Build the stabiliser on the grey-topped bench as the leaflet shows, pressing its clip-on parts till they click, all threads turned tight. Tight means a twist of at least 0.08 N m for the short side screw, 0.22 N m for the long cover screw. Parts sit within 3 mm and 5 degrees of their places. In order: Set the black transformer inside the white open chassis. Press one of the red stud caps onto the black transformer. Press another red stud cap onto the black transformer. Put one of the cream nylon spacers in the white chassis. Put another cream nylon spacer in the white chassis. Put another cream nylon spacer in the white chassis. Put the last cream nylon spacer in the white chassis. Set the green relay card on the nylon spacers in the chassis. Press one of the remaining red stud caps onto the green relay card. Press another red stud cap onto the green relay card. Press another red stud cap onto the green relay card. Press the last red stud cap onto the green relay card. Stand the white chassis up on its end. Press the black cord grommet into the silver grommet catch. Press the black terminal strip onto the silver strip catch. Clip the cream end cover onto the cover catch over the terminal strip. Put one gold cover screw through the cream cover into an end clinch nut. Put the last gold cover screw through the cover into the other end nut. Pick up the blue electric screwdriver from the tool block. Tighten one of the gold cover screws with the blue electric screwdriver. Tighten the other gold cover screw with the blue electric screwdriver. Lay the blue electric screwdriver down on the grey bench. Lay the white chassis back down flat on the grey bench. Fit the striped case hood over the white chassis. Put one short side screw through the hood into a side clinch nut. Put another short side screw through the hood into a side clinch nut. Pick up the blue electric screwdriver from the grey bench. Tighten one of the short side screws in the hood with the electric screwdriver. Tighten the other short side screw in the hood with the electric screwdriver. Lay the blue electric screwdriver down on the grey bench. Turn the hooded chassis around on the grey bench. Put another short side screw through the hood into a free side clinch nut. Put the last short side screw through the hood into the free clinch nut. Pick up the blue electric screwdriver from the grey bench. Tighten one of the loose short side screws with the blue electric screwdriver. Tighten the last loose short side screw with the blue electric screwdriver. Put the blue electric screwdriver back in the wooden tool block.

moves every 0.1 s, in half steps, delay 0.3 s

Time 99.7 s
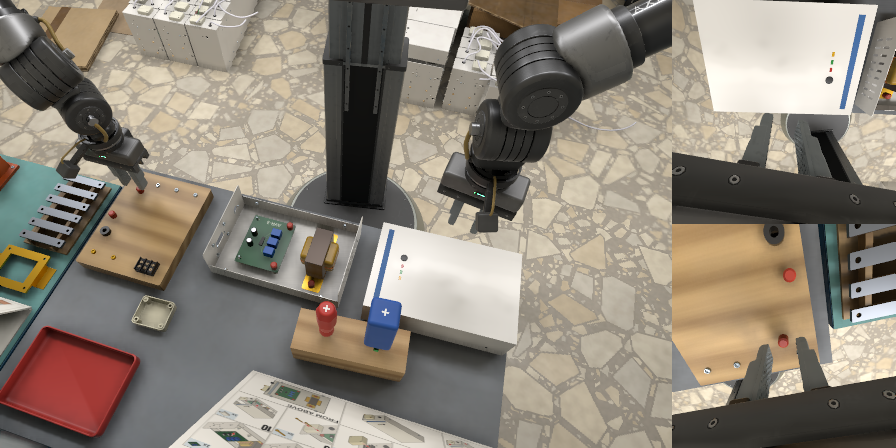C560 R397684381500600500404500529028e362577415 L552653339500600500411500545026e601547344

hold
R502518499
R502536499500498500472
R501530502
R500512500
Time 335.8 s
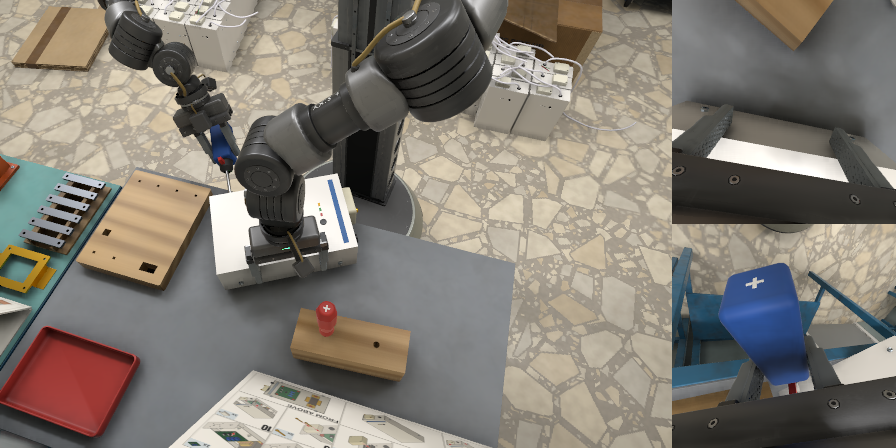C560 R439694406533587463594473520042e379633483 L479686333502599490402500478109e526579346

hold
hold
hold
hold
hold
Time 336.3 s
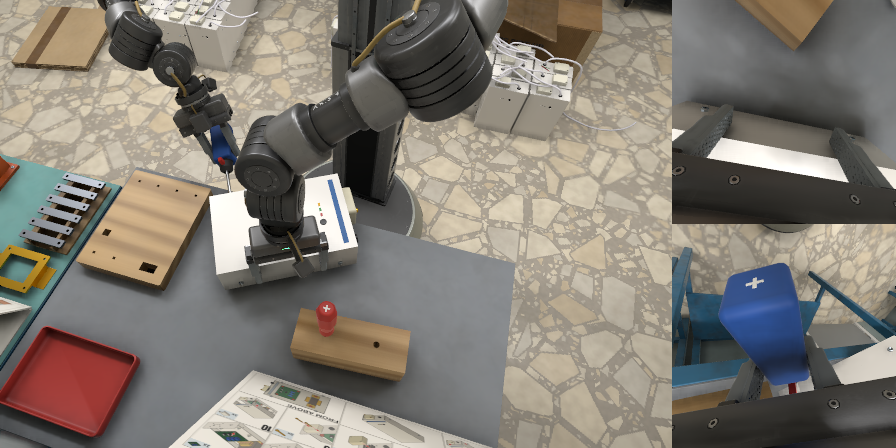C560 R439694406533587463594473520042e379633482 L479686333502599490402500478109e526579346

R503500486
hold
hold
hold
hold
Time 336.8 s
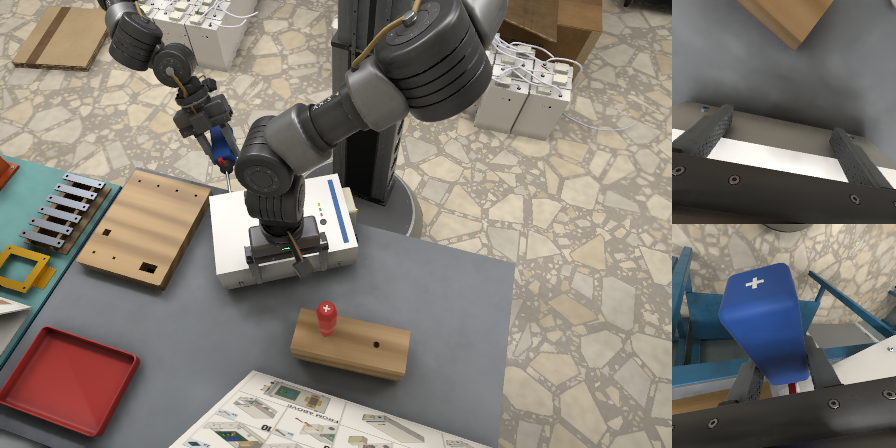C560 R439694406533587463594473520042e379633482 L479686333502599490402500478109e526579346

hold
hold
R503498486
hold
hold
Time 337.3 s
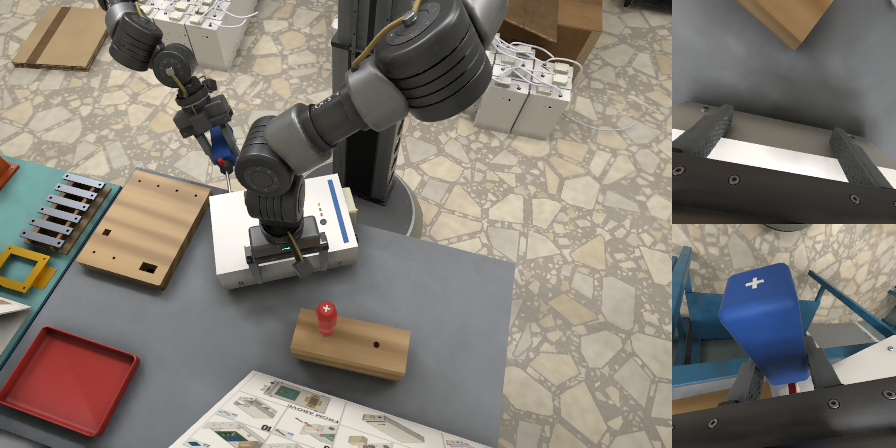C560 R439694406533587463594473520042e379634482 L479686333502599490402500478109e526579346

hold
hold
hold
hold
R504498488
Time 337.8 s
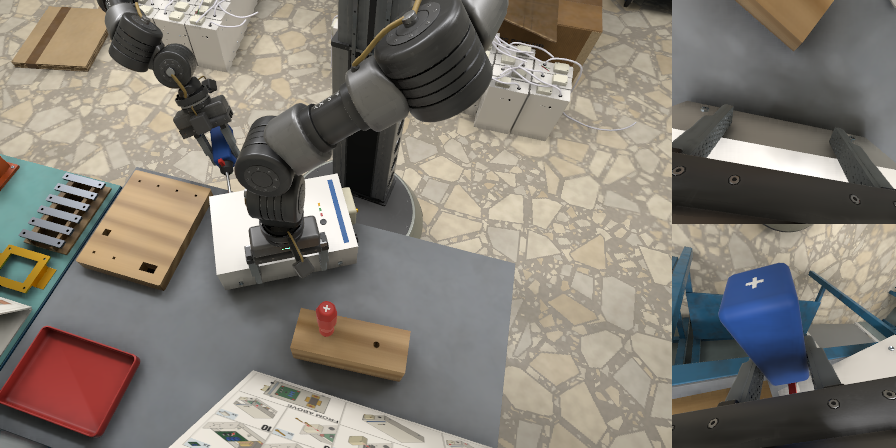C560 R439694405533587463594473520042e380634481 L479686333502599490402500478109e526579346

hold
hold
hold
hold
R503498486
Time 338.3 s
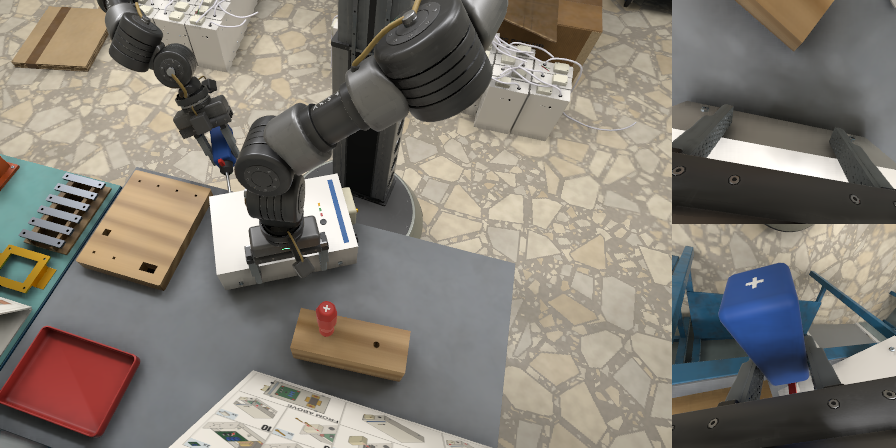C560 R439694405532587463594474520042e380634481 L479686333502599489402500478109e526579346

hold
R505498487
hold
hold
R503498493
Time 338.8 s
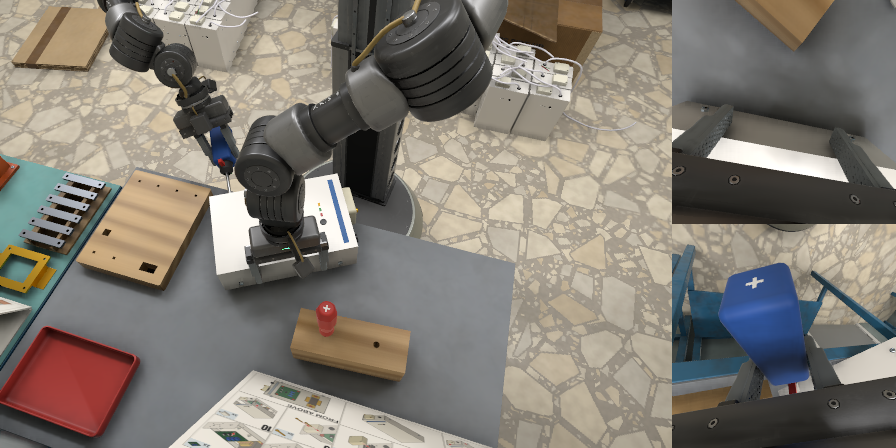C560 R439694405532587463594475521042e380634481 L479686333502599489402500478109e526579346

R502498499
R501498502
R501498504
R501498504500500500500
R499498506499500506500
R499498506498502508500
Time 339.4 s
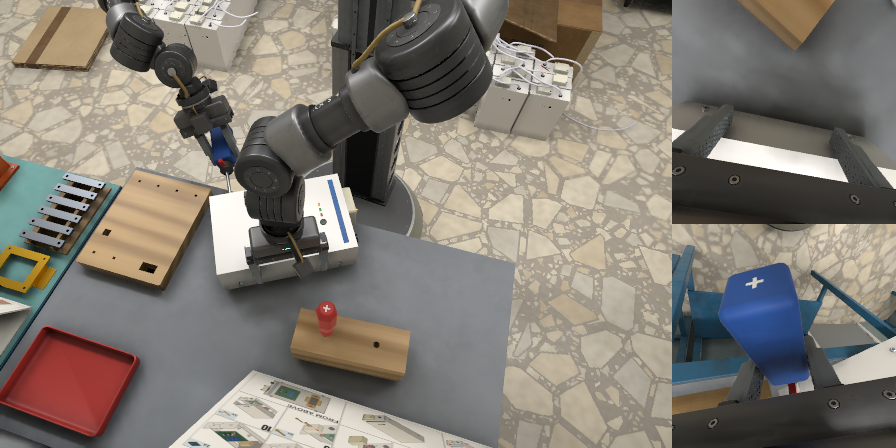C560 R439694405532587463594474520042e380634481 L479686333502599490402500478109e526579346

R498498508498502508500
R497498509497500509500
R495498511498500511500
R497498509498500511500
R499498506
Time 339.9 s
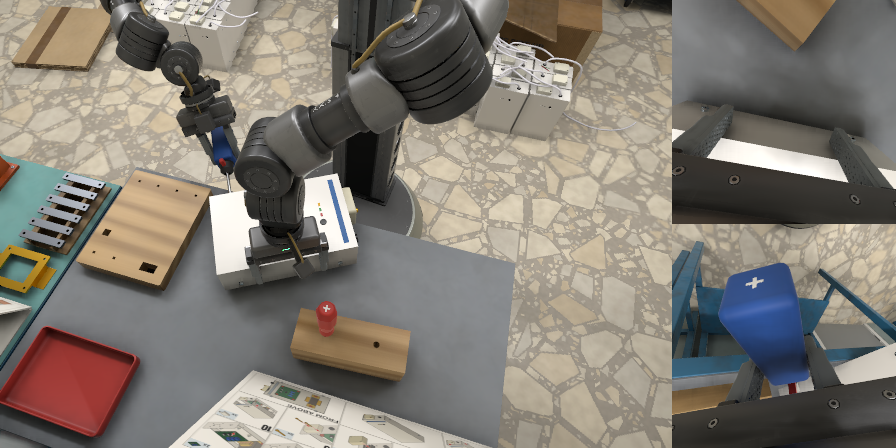C560 R439694405526588461596481520042e380635481 L480686333502599490403500478109e526579346

R501498504499500503500
hold
hold
R498478518 L503480486
R495454535501498502500 L509458470500500500460
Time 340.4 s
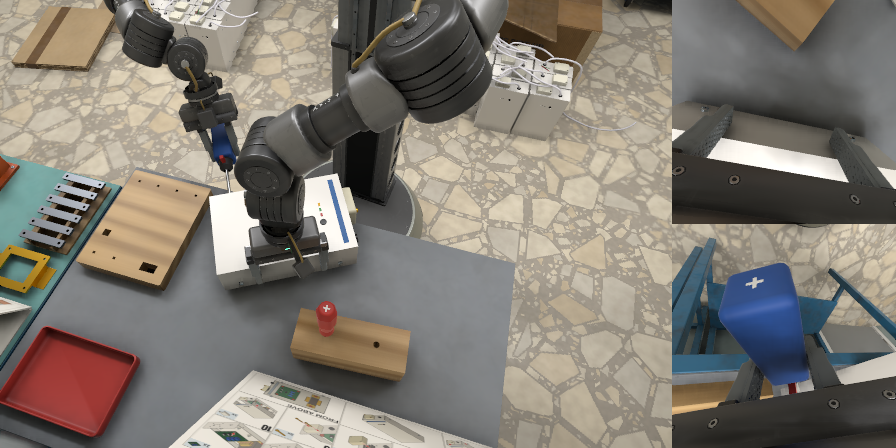C560 R438694407520589460597487520042e381635482 L479686333502599490402500478109e526579346

R494426533502494506500 L518434459500504500460
R496412519501490509500 L527426465501508502460
R494426494503486515500e466438378 L537438473501512502500
R496452473505482518500e472420352 L542462486502516499500
R500464464505482521500e480406345 L540476495503516498500
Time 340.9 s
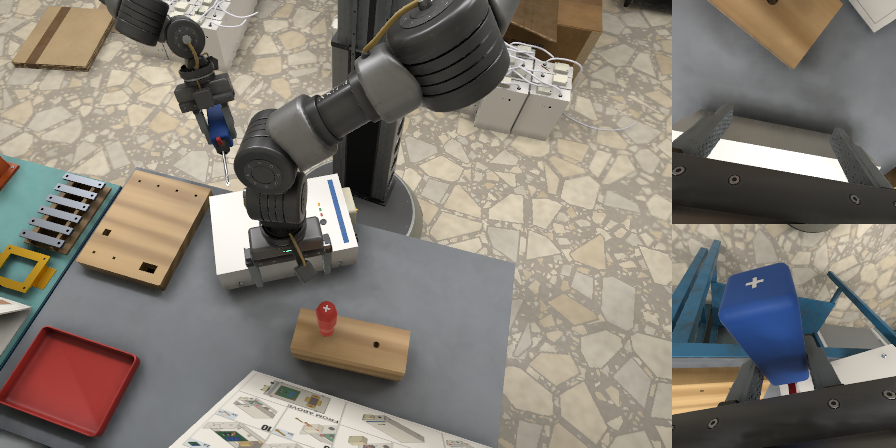C560 R437683413519590460597490523042e376630480 L482676327502599490402500480109e529573344

R497466463505480521500e492394353 L539478498503516498500
R497462456504476524500e510380351 L548474499503520501463
R498454443506470530500e535364341 L564468502504528499500
R499446431507466536500e562358345 L578464501504532499500e580466482
R499440421509462542500e578356362 L587462499504536499500e592472486
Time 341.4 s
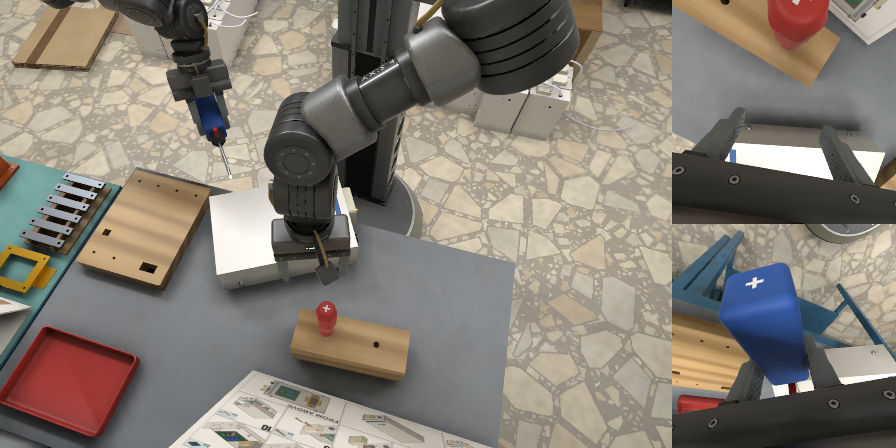C560 R437671406510593465592504538042e371610445 L492667324501600492400500494076e540562340

R499434413507458546500e592352380 L594458499506538498500
R499432409507456546500e602350404 L595454501506540498500e601470497
R499430409507456546500e609354426 L593456502506540498500e604480500
R499428409507456546500e617366445 L586468502506538498500
R502428410507456546500e621374461 L573486501504532499500
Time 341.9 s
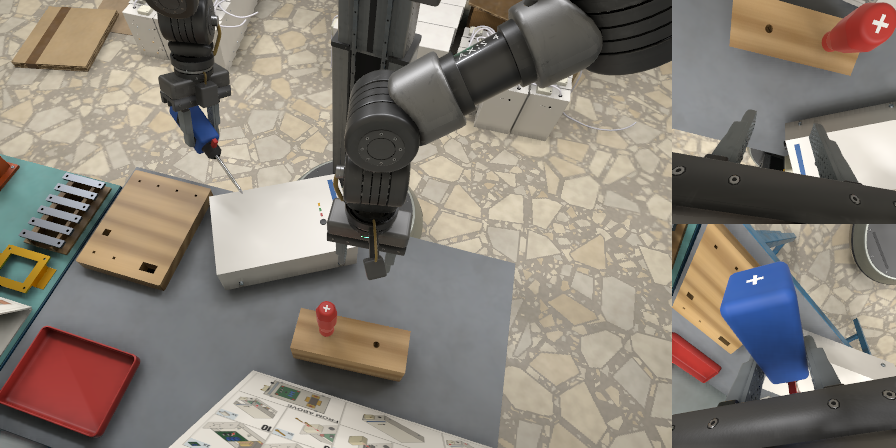C560 R437657386488594470567530567042e387574409 L514657324500600496403501526060e561554337

R500430408506456544500e621390476 L549512501503520498500
R499428406506456544500e606418486 L523528502502510499500e518524498
R498428405506456544500e591448492 L506524501e507526496
R499430406507456543500e578468493
R502428407507456546500e572474495
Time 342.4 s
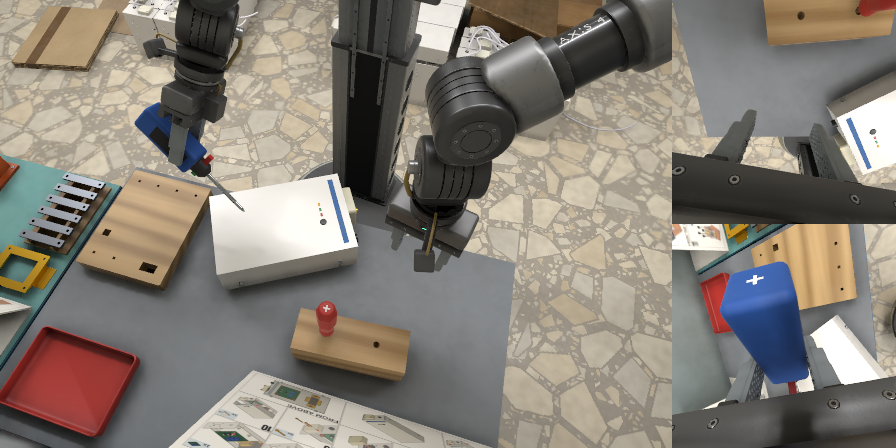C560 R437639362463586465519544588042e417540396 L532653325500600500414500551060e582550338

R503428408507456546500e568478497
R507428406506454544500e554488497
R507428406506454544500e543490500
R505428405506456544500e538494499
R505430405506454544500e521506495
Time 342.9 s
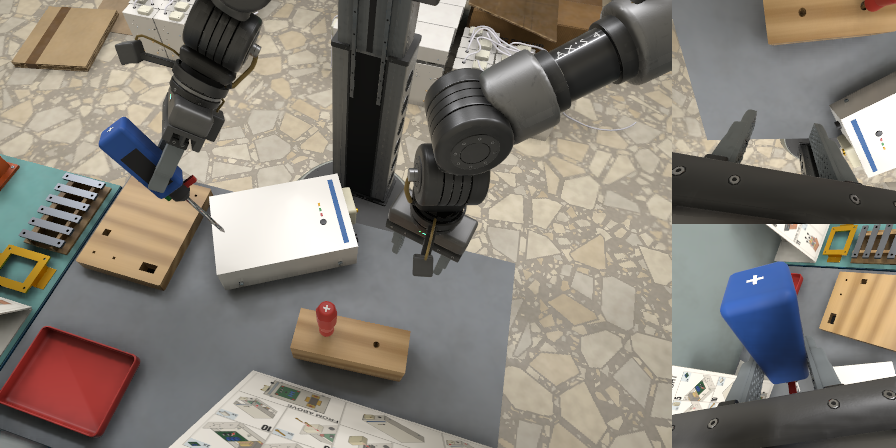C560 R438620336447570452466534588042e438530395 L532655325499600500414500551060e583553338

R506440409505456543500e496522491
R506456419504460538500e481534486
R504490445502472528500e479542483
R501522473500486514500e480546485
R500526493
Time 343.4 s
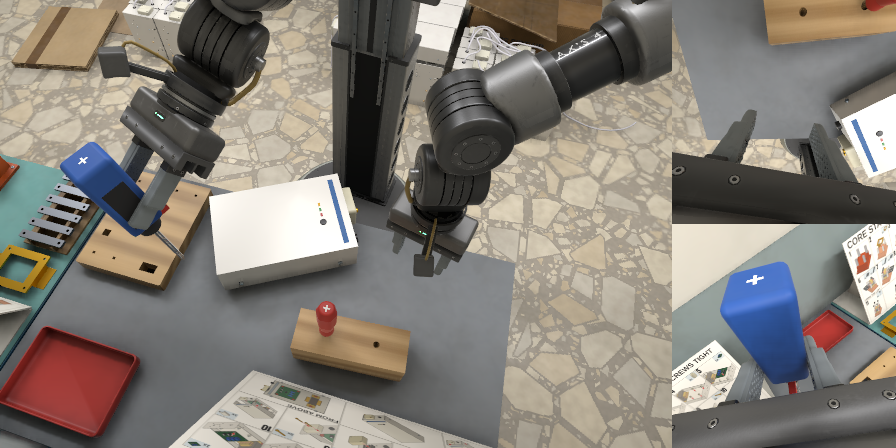C560 R440603312446552434426508567042e445531394 L532656325499600500414500551060e583553338

hold
hold
hold
hold
hold
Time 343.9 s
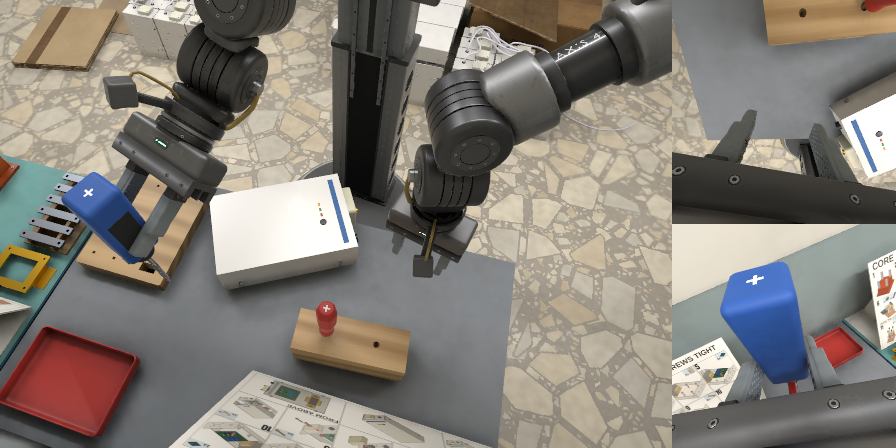C560 R441605306448547429419500559042e442539391 L532656325500600500414500551060e583553338

hold
L500500500
R499498503
hold
hold
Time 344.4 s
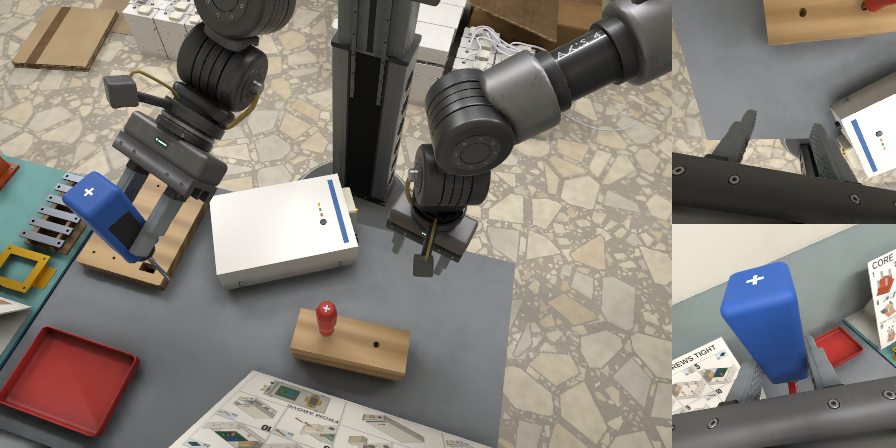C560 R441606306448547429420500559042e442539391 L532656325500600500414500551060e583553338

hold
B500500504
B499500515
B497500532
R507496500 L507500503 B496500548
B495500560
R511496502 B494500567
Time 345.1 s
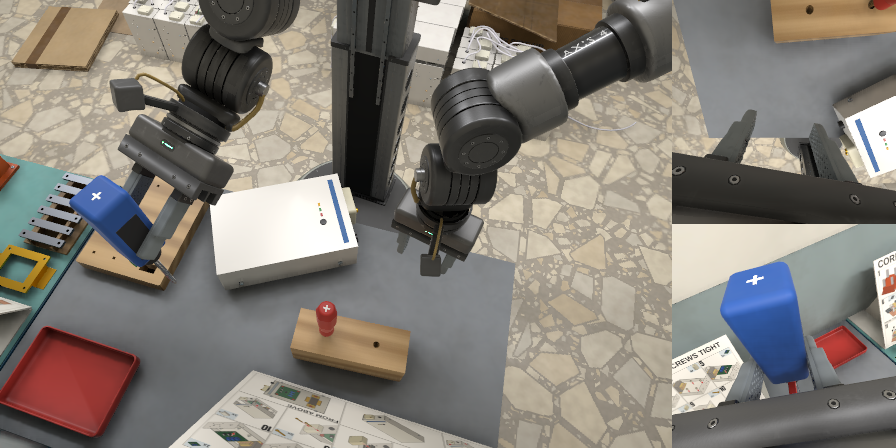C560 R444606304450547428418500557042e443539390 L536656325500600500413500549060e585553339

L504498502 B494500570
R499496503 B494500570
R498496504 B495500563
B495500553
R497498502 L497500499 B497500539
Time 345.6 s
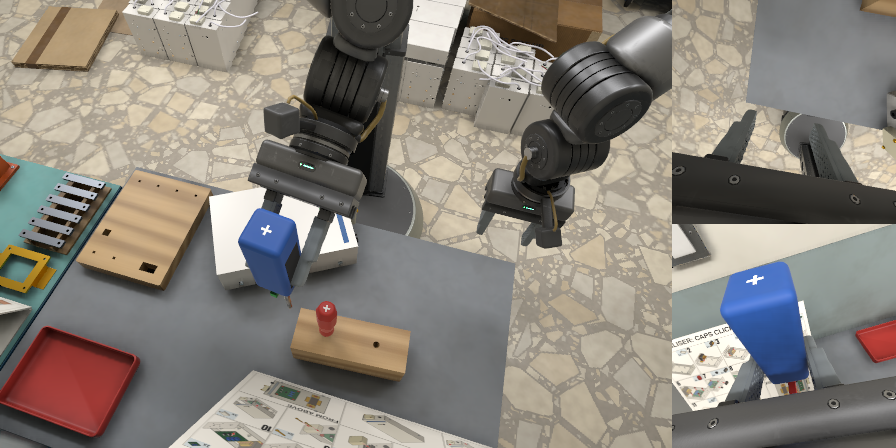C560 R488606295468547418407500537042e464539379 L571656337499600500404499527060e614554360

B498500523
R492498498
R489500498 L493498497
hold
hold
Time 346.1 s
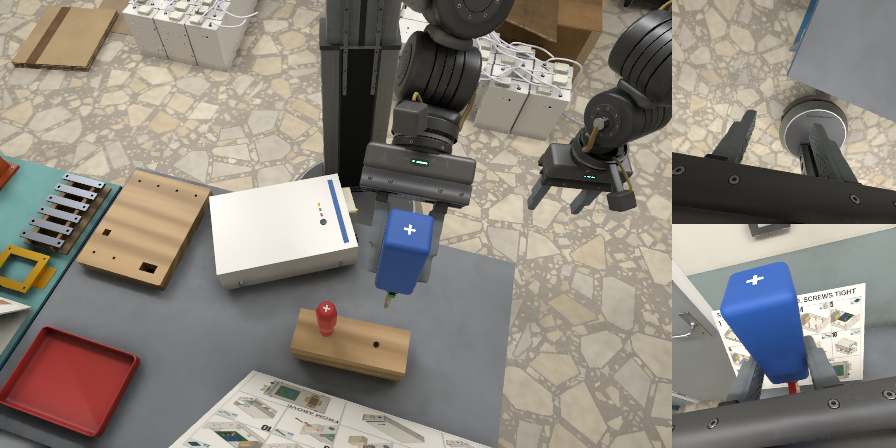C560 R516605295480547414402500522042e482539373 L592656349499600499401499512060e632554381

hold
hold
hold
hold
hold
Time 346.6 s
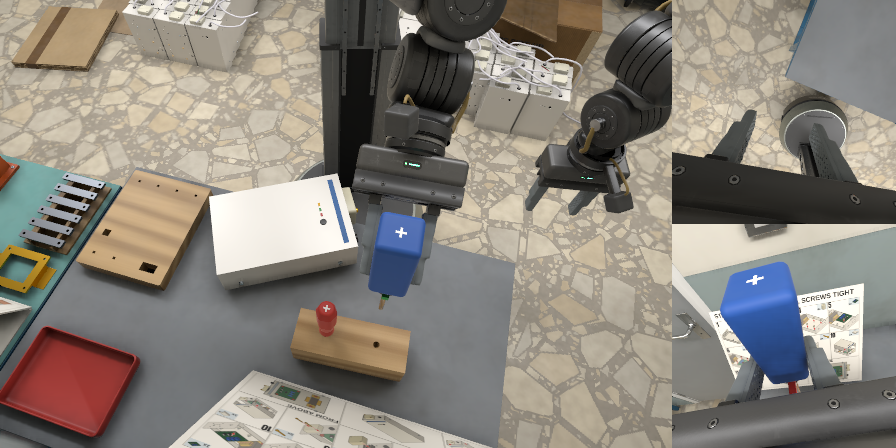C560 R514606295480547414403500522042e481539373 L590656348500600500401500513060e632553381

R499520503
R504546502e498542487
R507570503e500562483
R504582499e497578481
R503590501498498501500e493584483
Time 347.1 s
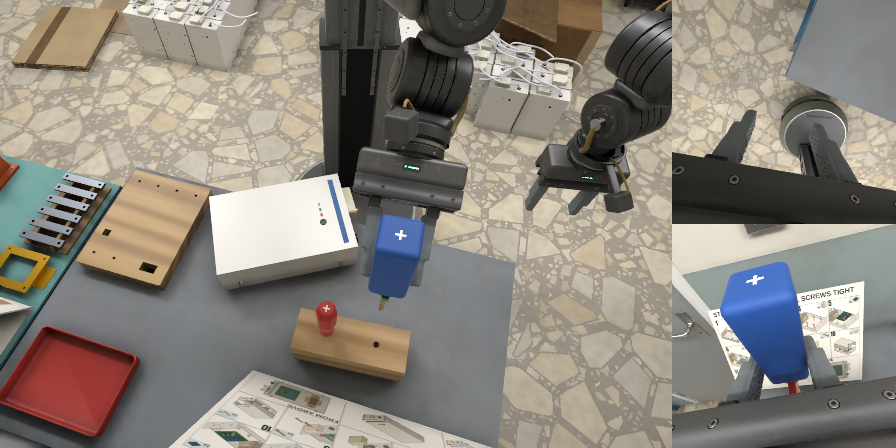C560 R514609295480547414403500522042e481540373 L590655348500600500401500513060e632553381

R501592502e493592483
R504586502e496584491
R505580504e493582493
R505564504e491568497
R502546503e491548497
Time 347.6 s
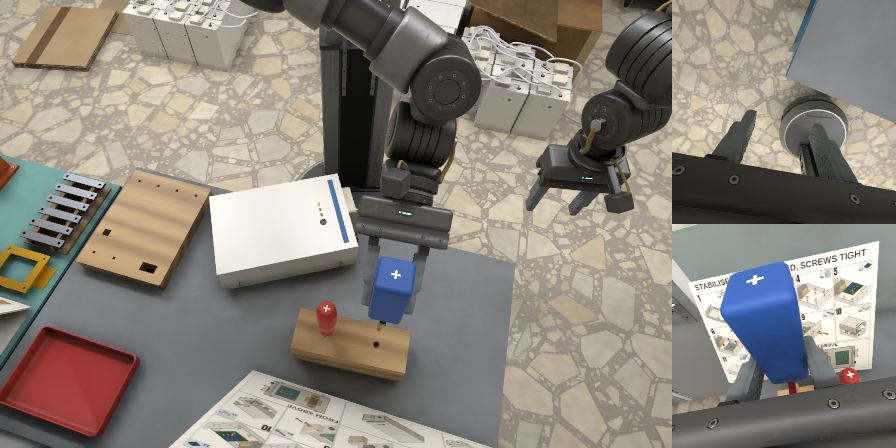C560 R515631295480547414402500522042e481560368 L590655348500600500401500513060e632553381

R501522502e493524497
hold
hold
hold
hold
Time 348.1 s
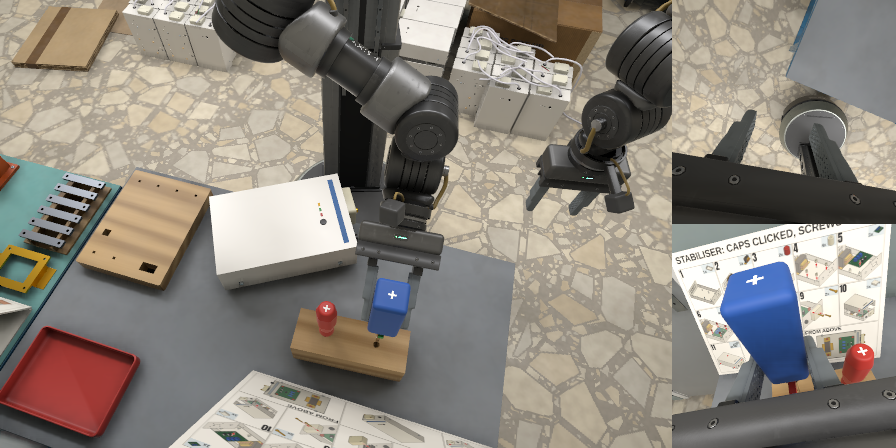C560 R516644295481547414402500522042e479575368 L590656348500600500401500513060e632553381

hold
hold
R500496500
hold
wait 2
R501512502497498499500
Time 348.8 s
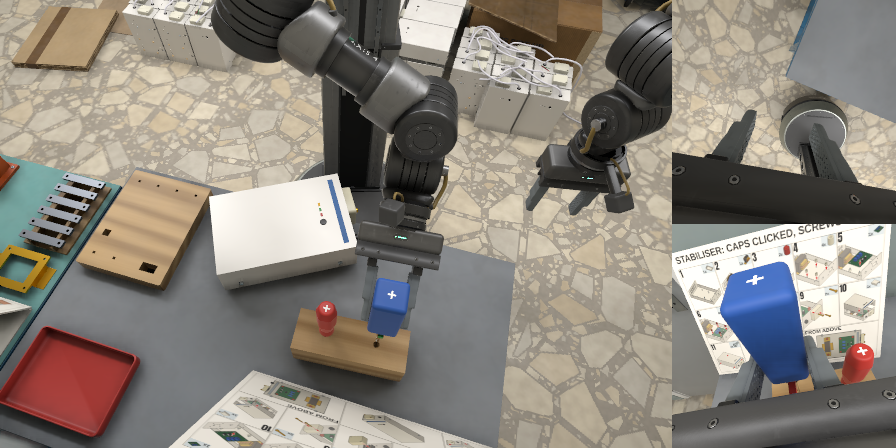C560 R516644295481547414402500522042e479576368 L590656348500600500401500513060e632553381

R501524502496498501500e496526501
R499532503496500501500e494538502
R499534503e499536506
R499546503
R501554502e503540508
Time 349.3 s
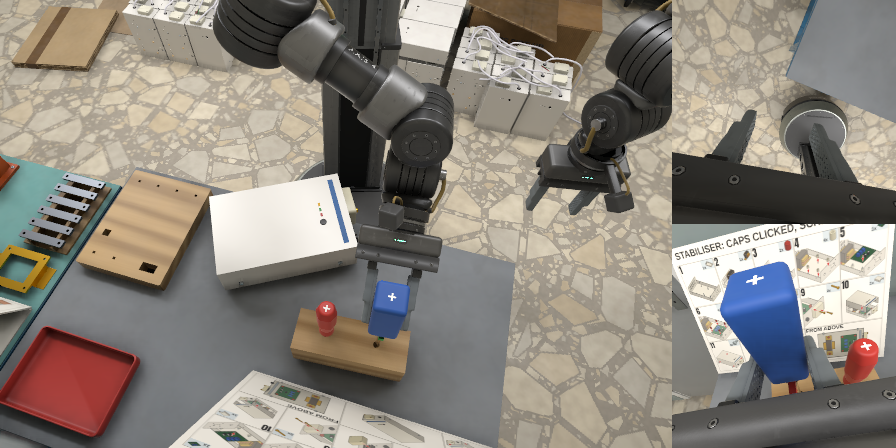C560 R516648295481545413402500521042e479578368 L591656348500600500401500513060e632554381

R501554502e498546508
R501544502e497536507
R501526502
hold
R501498502
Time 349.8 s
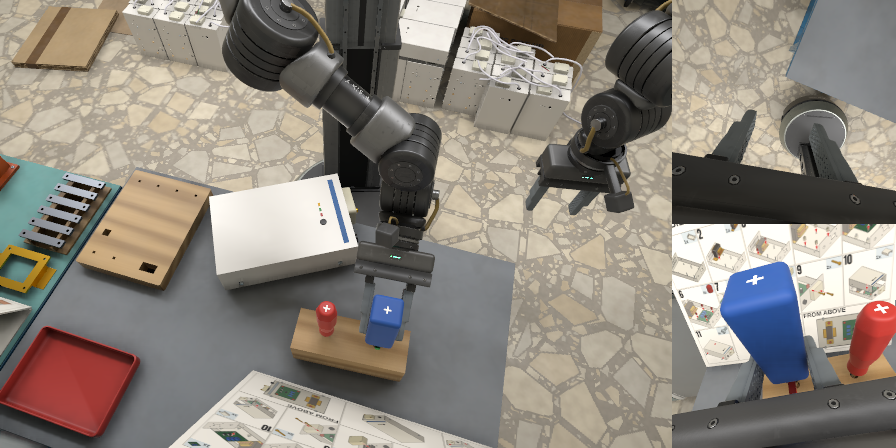C560 R516661295481545413402500521042e479589369 L590656348500600500401500513060e632553381

hold
R501498502500498500520
hold
hold
hold
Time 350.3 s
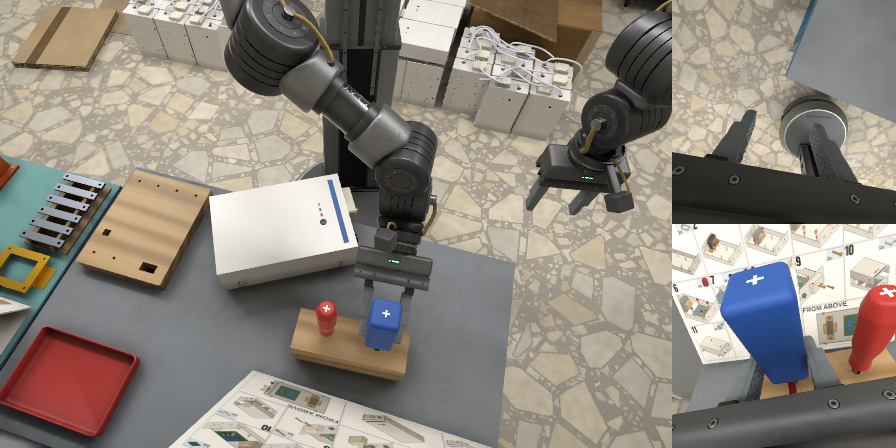C560 R516663295481545413402500521042e479591370 L590656348500600500401500513060e632553381

hold
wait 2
R505490521
R510478544
R512470557500502500500
R513468559500498500500
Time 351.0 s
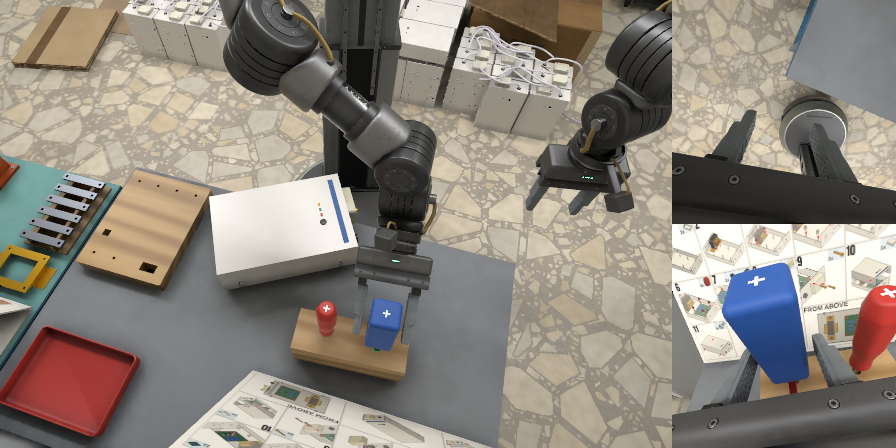C560 R516663295482545412402500520062e479591370 L591656348500600500401500513060e632553381

R520458554500478500500
R525448551500456500500
R524442549498442501500
R521448549500440500500
R514470539502452499500
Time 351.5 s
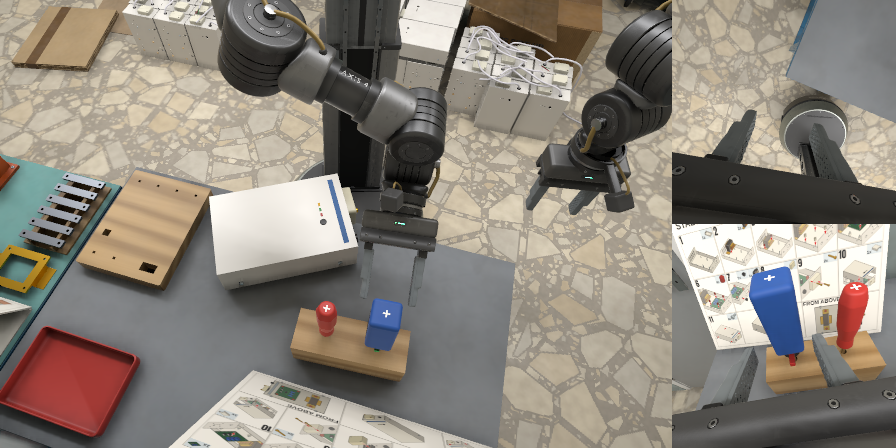C560 R520655308487545412401500515062e474590368 L591656349499600500401500513060e632553381

R511492527503468501500
R506502513501484502500
Re494492502
hold
hold
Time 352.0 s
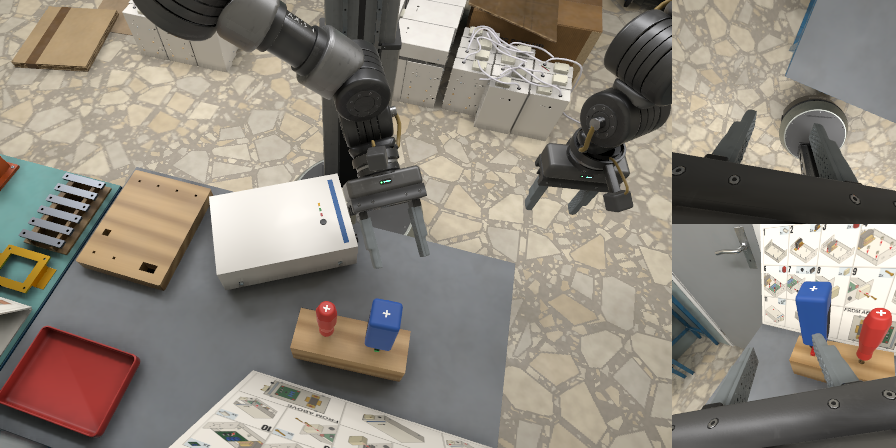C560 R524645319525545414404500472062e462564364 L590655349500600500401500513060e632553381

hold
hold
R501500502
hold
hold
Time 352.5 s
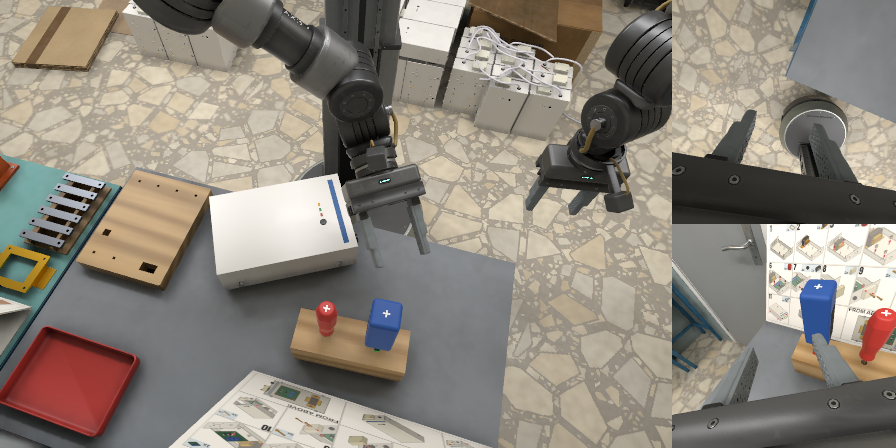C560 R524645319527545415405500469062e461563364 L590655348500600500401500513060e632553381

hold
hold
hold
hold
hold
